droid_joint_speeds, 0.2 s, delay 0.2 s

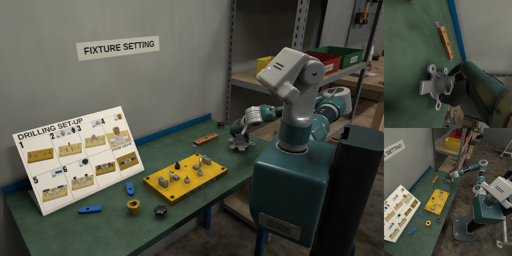R joints 52 108 -66 127 40 -60 40, 380 -510 61, -7 -53 -85, 99 -14 0, 32, tips 16 16 124, 15 81 125, 6 44 66, -9 40 59, -21 40 53. Torso joints 620. Base. Camera -58 656 678, 48 -77 -42, -85 -53 0

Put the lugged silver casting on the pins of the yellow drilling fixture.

[0.03, 0.05, 0.08, 0.06, 0.10, 0.00, -0.10, 0.82, 0.000, 0.000, 0.000, 0.000, 0.000, 0.000, 0.000, 0.005, -0.007, -0.005, 0.004, -0.004, -0.002, 0.006, -0.006, 0.000, 0.000, 0.000, 0.00]
